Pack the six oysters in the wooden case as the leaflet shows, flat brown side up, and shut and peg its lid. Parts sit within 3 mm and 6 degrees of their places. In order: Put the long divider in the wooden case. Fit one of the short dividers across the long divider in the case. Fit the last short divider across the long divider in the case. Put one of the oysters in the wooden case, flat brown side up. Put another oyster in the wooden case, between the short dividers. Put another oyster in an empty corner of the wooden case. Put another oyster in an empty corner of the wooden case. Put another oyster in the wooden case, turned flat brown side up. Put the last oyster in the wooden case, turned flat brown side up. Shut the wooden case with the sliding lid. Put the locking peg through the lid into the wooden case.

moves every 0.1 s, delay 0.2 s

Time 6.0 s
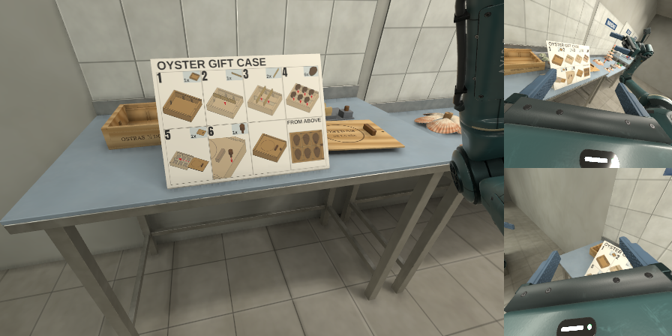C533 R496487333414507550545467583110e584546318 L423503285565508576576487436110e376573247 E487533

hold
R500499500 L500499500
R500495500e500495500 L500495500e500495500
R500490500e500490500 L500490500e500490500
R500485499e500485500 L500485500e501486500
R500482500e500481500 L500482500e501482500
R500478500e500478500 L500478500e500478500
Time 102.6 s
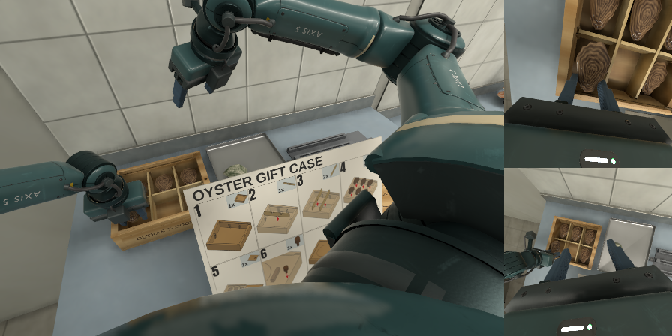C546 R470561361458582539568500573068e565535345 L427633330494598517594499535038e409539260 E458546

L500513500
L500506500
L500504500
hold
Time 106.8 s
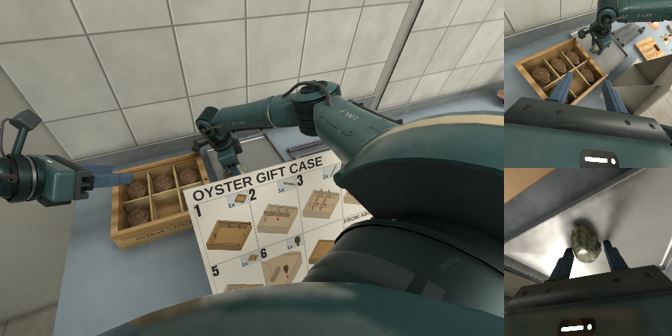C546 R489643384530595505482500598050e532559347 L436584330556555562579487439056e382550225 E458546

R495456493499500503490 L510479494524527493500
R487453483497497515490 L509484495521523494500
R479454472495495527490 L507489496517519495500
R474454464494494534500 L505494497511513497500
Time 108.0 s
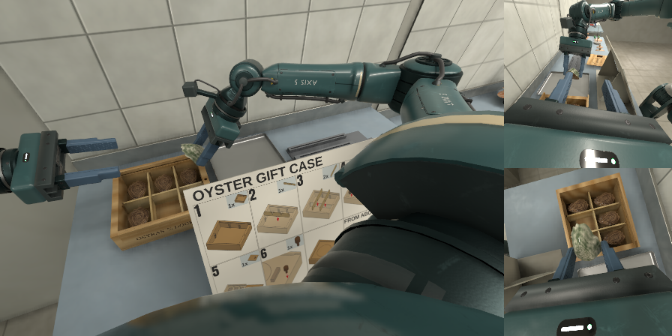C546 R464592350435574485467490594047e575548341 L441571327591517537534519408056e391569232 E458546

R481476471495496527500
R488485480496497518500
R493492489498498511500
R496496494
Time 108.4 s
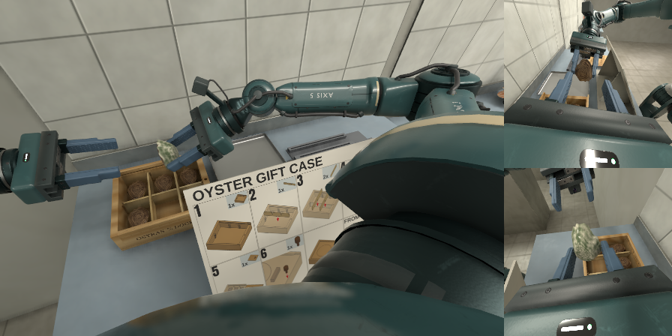C546 R455581336411539474466483592047e578552338 L441572327591517537534519408056e391569232 E458546

R498498498500500502500
hold
hold
hold
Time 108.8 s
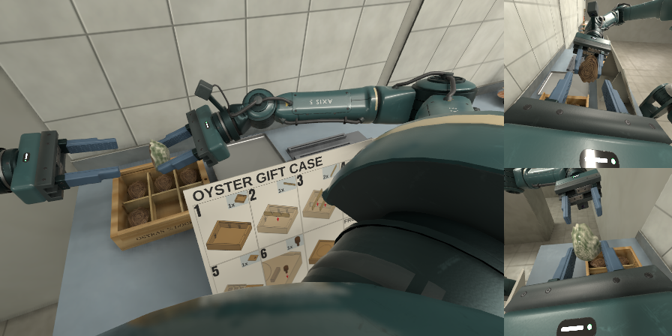C546 R454579333409532473466481592047e578553338 L441572327591517537534519408056e391569232 E458546

L507497503500505501500
L515495506499509502500
L524493509499513503500
L529493510499514503500
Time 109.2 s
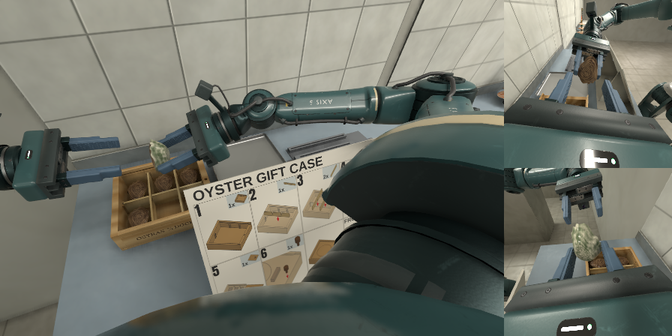C546 R454579334409532473466481592047e578553338 L444571328593518531528519406056e393567236 E458546

L530497508499510502500
L528503506
L519504504
L510502502
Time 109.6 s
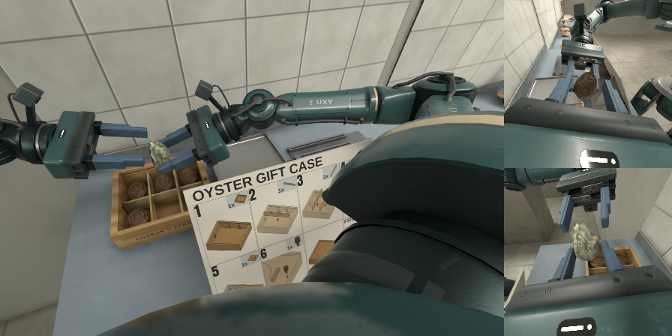C546 R454579333409532473466482592047e578553338 L455569332596522518514518403056e400564247 E458546

L504501501
hold
L500500500
L500500500500500500460
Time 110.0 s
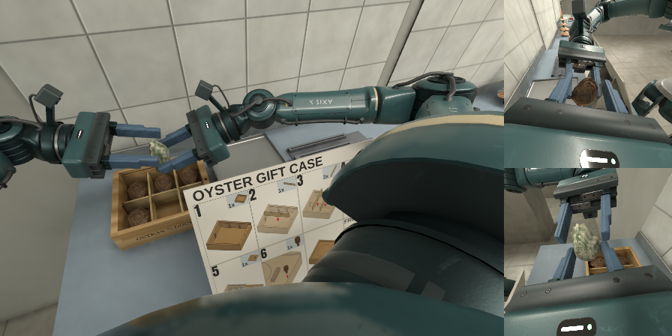C546 R454579334409532473466482592047e578553338 L458570332596521518514518403056e401564247 E458546

L500500500500500500460
L500500500500500500460
L500500500500500500460
L500500500500500500490
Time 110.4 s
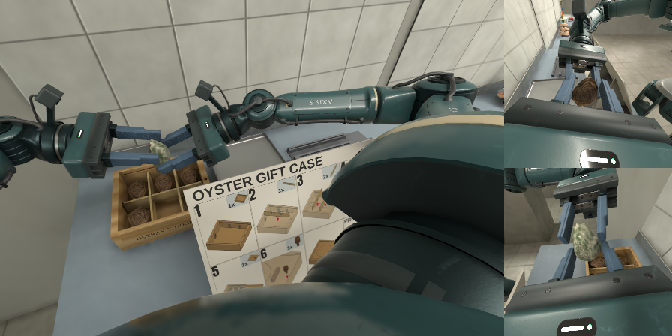C546 R454579334409532473466482592047e578553338 L458570332596521518514518403039e401564247 E458546

L500500500500500500490
L500500500500500500490
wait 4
R500500500500500501521
hold
R500500500500500500500
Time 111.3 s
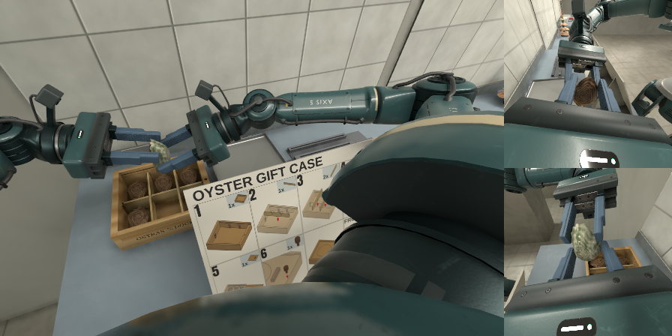C546 R454579334409532473466481592051e578553338 L458570332596522518514518403038e401564247 E458546

L500499500
hold
hold
R508497502
R521492506
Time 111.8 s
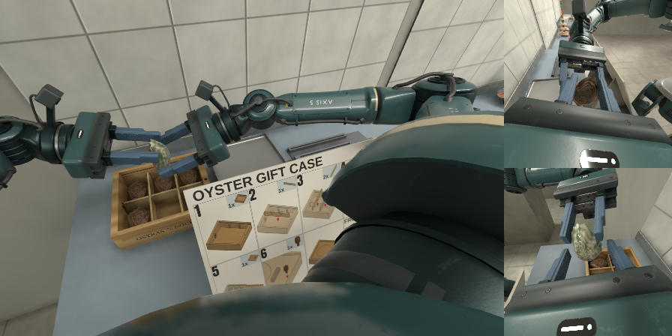C546 R454579334409532473466482592068e578553338 L458570332596522518514518403038e401564248 E458546

R533485511502500499500
R540478516505500496500 L499500499
R534473518510500491500 L494499499
R517473517517500486500 L487498498
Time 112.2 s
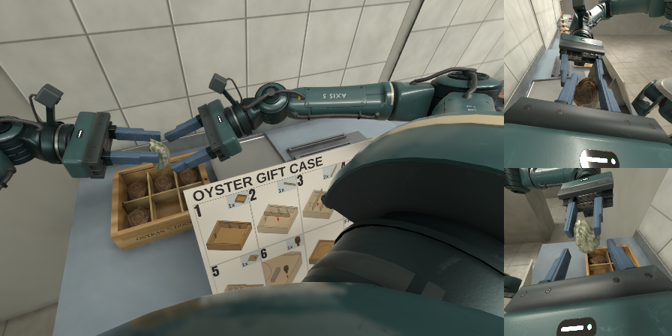C546 R464575337409534474466480592068e588546332 L458570332596522518514518403038e401564247 E458546

R502476518522501482500 L483497497501501502500
R497479521526502479500 L486503498505507511500
R498482525528503478500e468500523 L492509499510514522500
R500487527530503477500 L497515501513518528500
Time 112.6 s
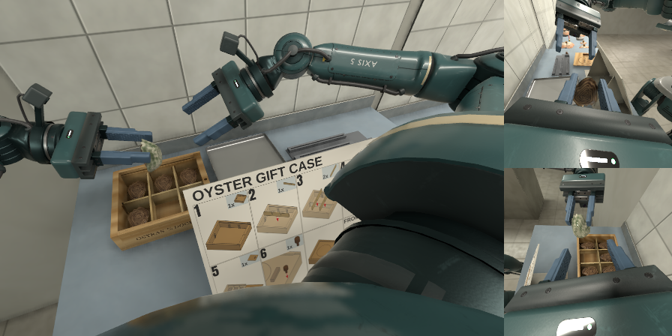C546 R470564344419558487461465585068e585543334 L453570331596524517512520403038e400561248 E458546

R500493527530503476500 L497520501514519530500
R500500523527503478500 L496525502513519530500
R500503520523502481500 L495528503513518530500
R501504514517501487500 L494532503514518530500
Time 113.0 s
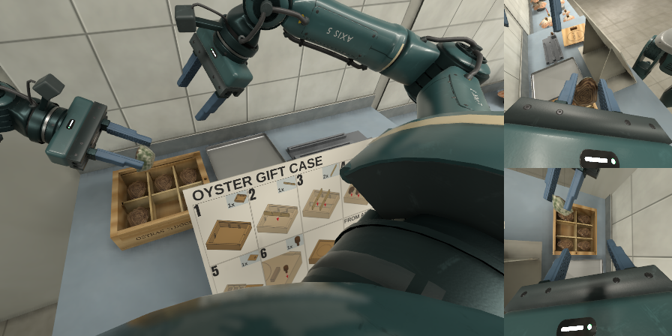C546 R470559355443580520449447568068e570542343 L451577331581558502476536410038e406550257 E458546

R500503508510501492500 L494535504514518530500
R500503503505501496500 L494538504513518529500
R500502502 L493541505513518529500e506494505
L493545506514519529500
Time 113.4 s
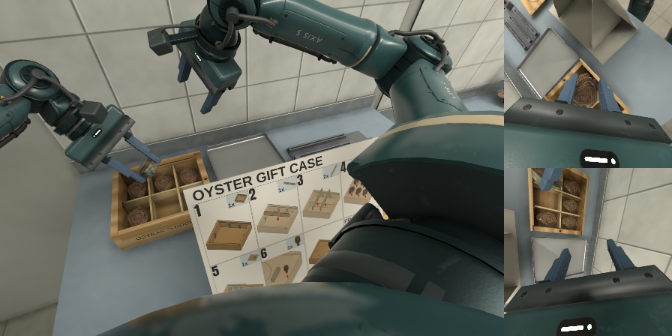C546 R470560360458582538441443557068e563541346 L449591333549587499439534429038e410545260 E458546

L493547507514519529500
L495543506512516525500
L496535505509512520500
L497524503506508513500
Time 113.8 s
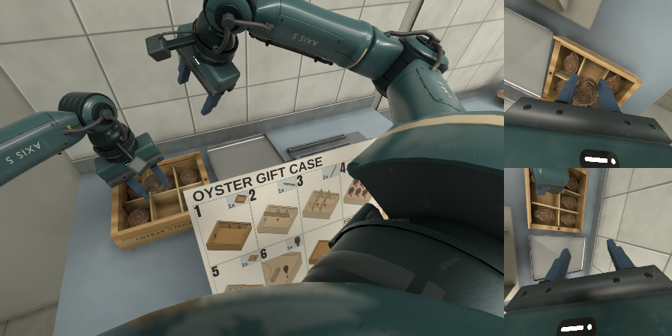C546 R470561361458582539441443557068e563541346 L446611336510599509412514454038e413546262 E458546

L499513502504504508500
L499506501502502504500
hold
L499501500
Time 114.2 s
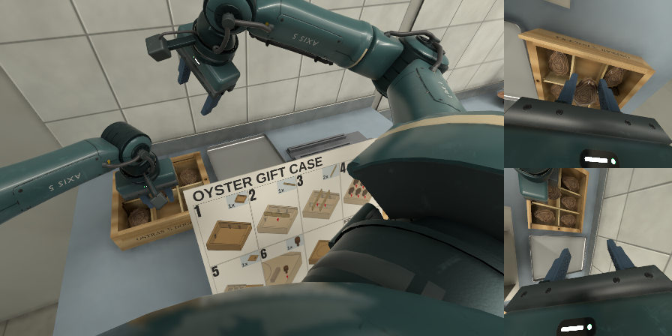C546 R470561361458582539441443557068e564541346 L445620337494598518407501464038e415547263 E458546

L500500499500500500500
L500500499
hold
hold
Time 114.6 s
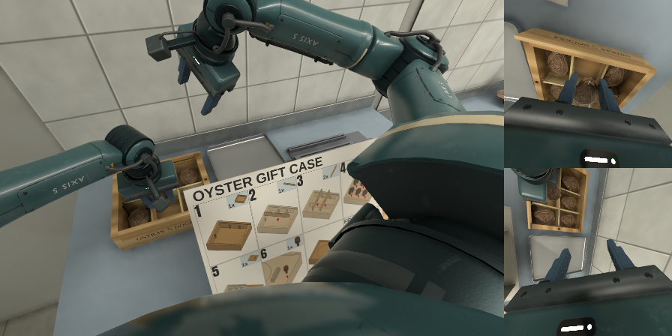C546 R470561361458582539441443557068e564541346 L445620337494598518406500465038e414548263 E458546

L500507501
L500515501
L500524501500501501500
L500529501
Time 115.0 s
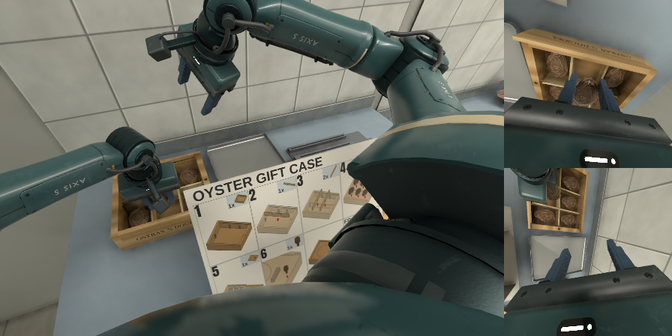C546 R470561361458582539441443557068e564541346 L445623337494598518407500464038e415549263 E458546

L500529501500501500500
L500526500
L500518500
L500512500
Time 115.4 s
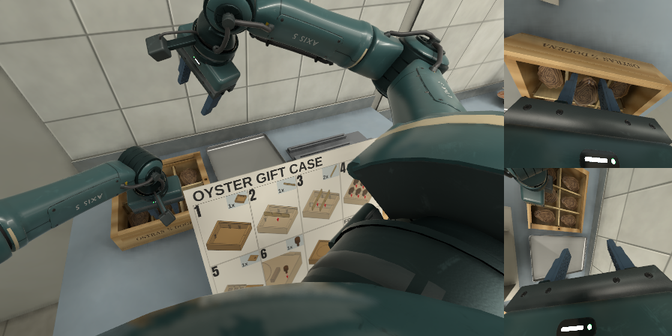C546 R470561361458582539441443557068e564541346 L445635337494598517406500466038e419556263 E458546

L500506500
L500502500
L500500500
hold
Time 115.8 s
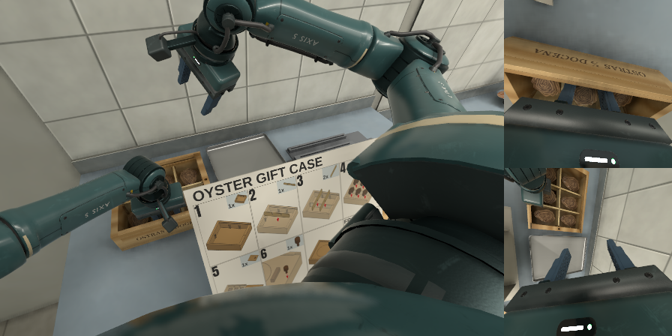C546 R470561361458582539441443557068e564541346 L445639337494598518406500466038e420558263 E458546

hold
L500504500
L500507501
L500507501
L500505500
L500503500
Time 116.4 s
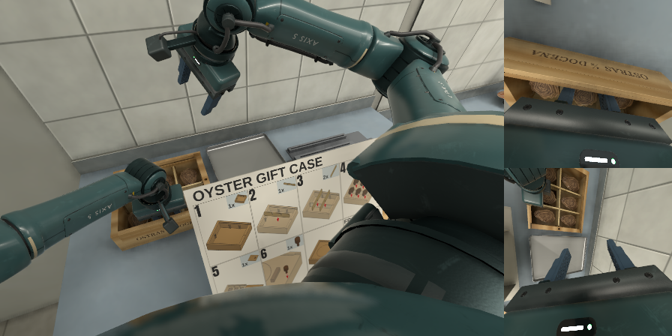C546 R470561361458582539441443557068e564541346 L445641338494598517406500466038e421560263 E458546

L500503500500500500510
L500503500499500500504
L500500500
L501487498
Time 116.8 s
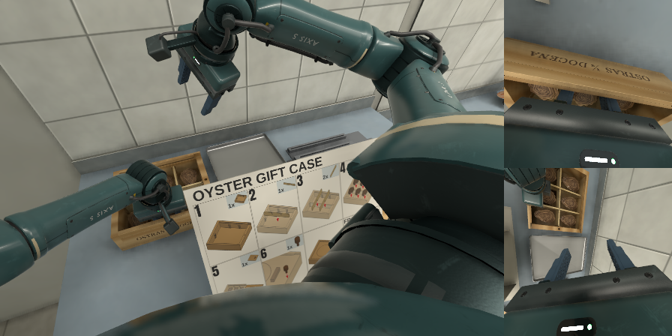C546 R470561361458582539441443557068e564541346 L445642338494598518406500466044e421560264 E458546

L501471497
L498453495501498500500
L492443491502494499500
L477445478506482495500
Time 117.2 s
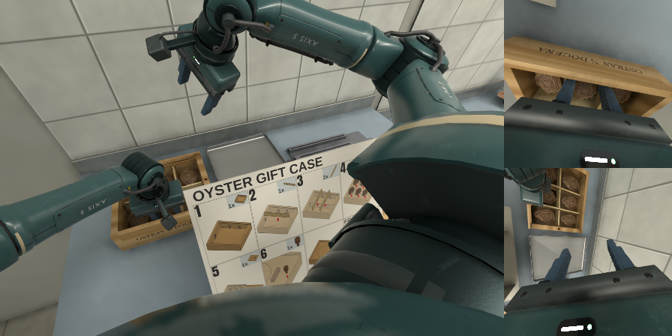C546 R470561361458582539441443557068e564541346 L445631336493598518406500465042e416553263 E458546

L463455465510470491500
L453463456513463490500
L451468454513462490500
L451473454513462490500
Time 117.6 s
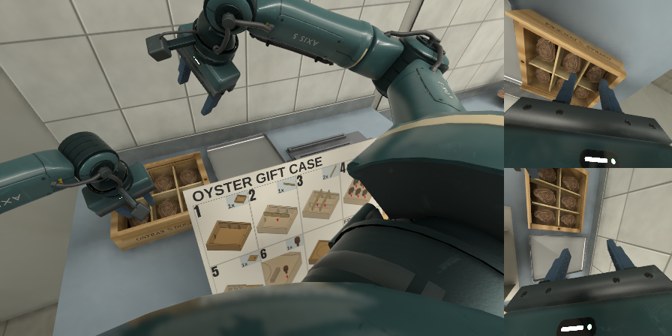C546 R470561361458582539441443557068e564541346 L431610324494596528426515434042e395541247 E458546

L450477454513462490500
L450481454513462490500
L450485454513462490500
L450489453513462490500
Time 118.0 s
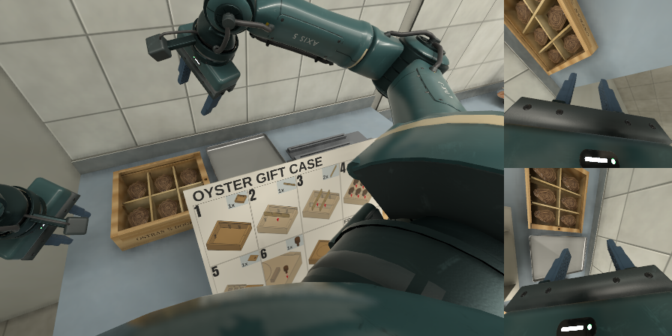C546 R470561361458582539441443557068e564541346 L410600305488590542473538411042e379538218 E458546

L451492455513463491500e495504435
L456496459511467492500e500502442
L464499466509473493500
L476501477506482495500
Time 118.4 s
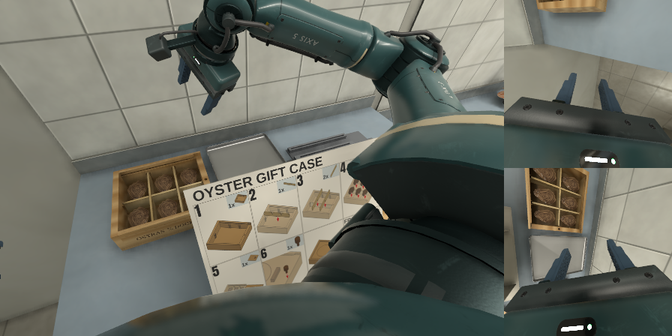C546 R470561361458582539441443557068e564541346 L392596288477584548520553418042e376539196 E458546

L486501487504489497500
L494500495502495499500
L497500498500498500500
hold
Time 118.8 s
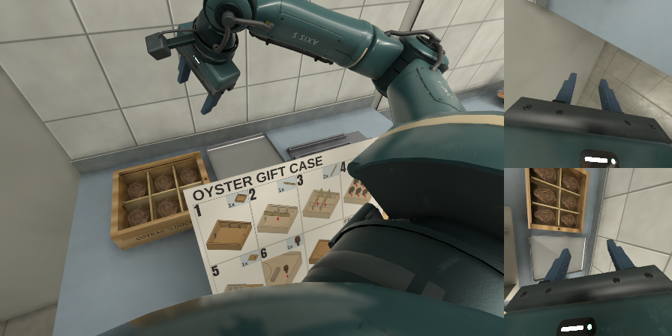C546 R470561361458582539441443557068e563541346 L383596280470582549543557430042e377541181 E458546

hold
L500500500500500500500
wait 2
B500498498
B499492492
B497483484
